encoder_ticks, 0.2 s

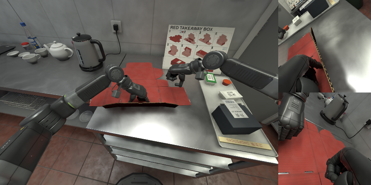R joints 97 51 -87 90 105 -47 -23, 587 -168 891, 10 15 -98, 55 82 18, 8, tips 16 16 107, 20 36 72, 6 44 75, -10 40 66, -21 39 60. L joints 72 23 -60 88 86 -76 -34, 498 2 814, -3 0 -100, -1 100 0, 72, tips 15 12 123, 15 -106 124, 6 -44 75, -10 -40 66, -22 -39 60. Torso joints 192. Base. Head 0 38. Camera 155 -1 1274, 68 1 -73, 1 -100 0
3147,2628,1063,3076,3248,1511,1783,8,16,16,107,20,36,72,6,44,75,-10,40,66,-21,39,60,2862,2313,1369,3055,3023,1181,1662,72,15,12,123,15,-106,124,6,-44,75,-10,-40,66,-22,-39,60,192,0,0,2048,2052,2482

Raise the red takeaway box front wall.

3134,2578,1067,2980,3283,1469,1698,8,16,17,107,19,35,72,6,44,74,-10,40,66,-21,39,60,2856,2322,1367,3081,3022,1180,1670,72,16,11,123,15,-106,124,7,-44,75,-10,-40,67,-21,-39,61,192,0,0,2048,2052,2482
